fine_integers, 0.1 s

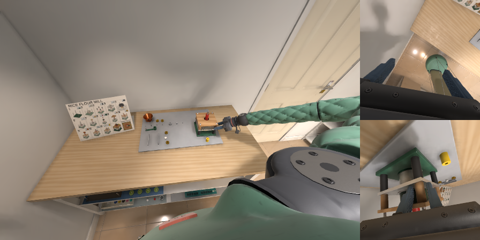R 573 -568 107, 55 55 -63, -71 70 0, 30. L 589 554 634, 0 0 -100, 0 -100 0, 110. Base. Head -26 45. Camera 132 -38 810, 64 -31 -71, -44 -90 0
57320,-56795,10738,-8800,21116,4196,2970,58875,55416,63360,-31406,-3,28,11000,0,0,0,-4565,7788

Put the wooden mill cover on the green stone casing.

57243,-56724,10671,-8783,21112,4207,3628,58829,55452,63363,-31420,-2,42,11000,-1,5,4,-4563,7788
